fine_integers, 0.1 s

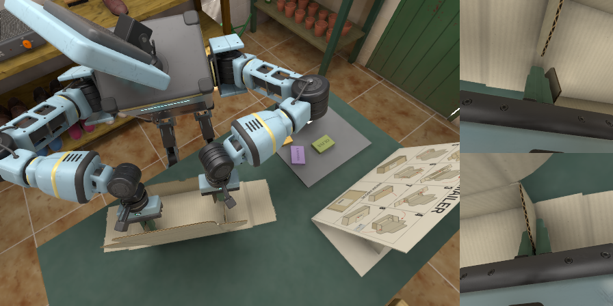R 552 -110 18, 45 -1 -90, -3 -100 0, 2. L 498 120 29, 10 -5 -99, -5 -100 5, 0. Base. Camera 748 141 734, -49 5 -87, 21 98 -7
55224,-11039,1781,30557,-432,7193,218,49822,12006,2859,30855,-693,1531,0,0,0,0

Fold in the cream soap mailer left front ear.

55344,-11105,-286,30696,-307,6594,0,48633,8916,2766,31307,-696,40,0,8,-10,-2
